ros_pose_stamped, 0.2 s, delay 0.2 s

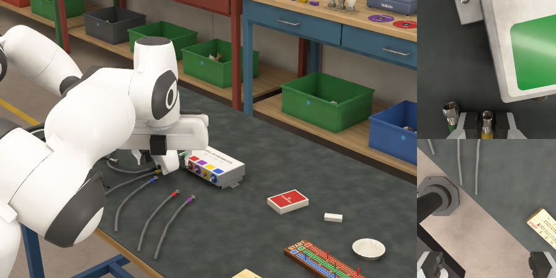R 586 -97 269, 5 10 -99, 84 -54 -1, 80. L 757 309 14, 15 0 -99, -1 -100 0, 16. Camera 48 -1336 968, 42 80 -44, 88 -48 -3
right_pose: {position: {x: 0.5858, y: -0.0968, z: 0.2691}, orientation: {x: -0.876, y: -0.478, z: -0.048, w: 0.031}}
right_gripper: {position: 0.0800}
left_pose: {position: {x: 0.7574, y: 0.3087, z: 0.0136}, orientation: {x: 0.997, y: -0.006, z: 0.077, w: 0.001}}
left_gripper: {position: 0.0164}

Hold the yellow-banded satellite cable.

right_pose: {position: {x: 0.5856, y: -0.0969, z: 0.2692}, orientation: {x: -0.876, y: -0.478, z: -0.048, w: 0.031}}
left_pose: {position: {x: 0.7565, y: 0.3085, z: 0.0137}, orientation: {x: 0.997, y: -0.006, z: 0.077, w: 0.001}}
left_gripper: {position: 0.0074}
